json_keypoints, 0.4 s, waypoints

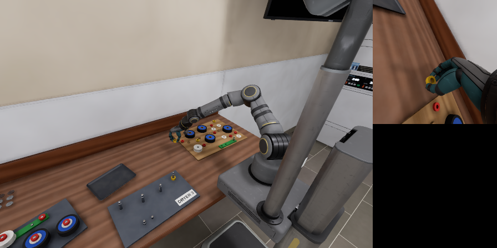R 558 170 898, 0 -1 -100, 85 53 0, 17, tips 13 25 104, 18 55 105, 3 54 104. Base. Camera -183 633 1540, 69 -51 -51, -58 -81 3
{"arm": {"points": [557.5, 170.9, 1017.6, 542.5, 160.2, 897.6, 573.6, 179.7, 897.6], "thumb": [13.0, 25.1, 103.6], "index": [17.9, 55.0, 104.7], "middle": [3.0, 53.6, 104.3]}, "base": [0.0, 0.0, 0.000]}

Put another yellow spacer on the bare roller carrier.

{"arm": {"points": [441.0, 284.4, 1040.2, 432.3, 277.2, 920.3, 450.2, 290.3, 920.2], "thumb": [13.7, 32.7, 101.5], "index": [17.2, 49.1, 103.0], "middle": [3.1, 52.3, 103.9]}, "base": [-0.1, 0.0, 0.000]}
